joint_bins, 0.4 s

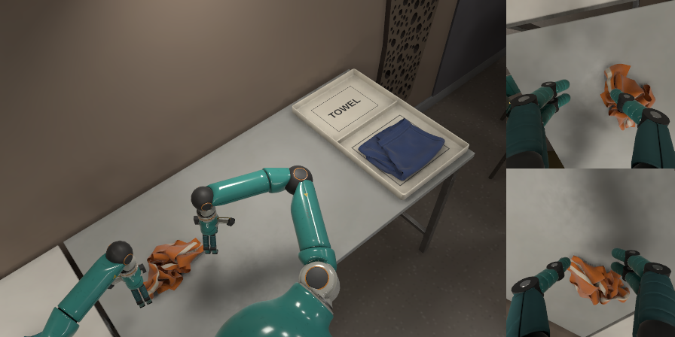R joints 118 59 -68 108 104 -97 -64, 463 -100 960, 0 0 -100, -78 63 0, 59, tips 0 -38 146, 12 38 147, -12 38 147. L joints 116 74 -69 116 -74 94 59, 448 179 956, 0 -1 -100, 98 -18 0, 59, tips 0 38 146, 12 -38 147, -12 -38 147. Torso joints 384. Base. Camera -372 207 2367, 55 -32 -77, -58 -81 -7

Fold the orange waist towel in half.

136 115 118 110 126 133 177 114 128 128 128 128 127 128 128 127 128 126 129 126 119 125 129 129 116 128 128 128 128 129 128 128 129 128 128 128 128 128
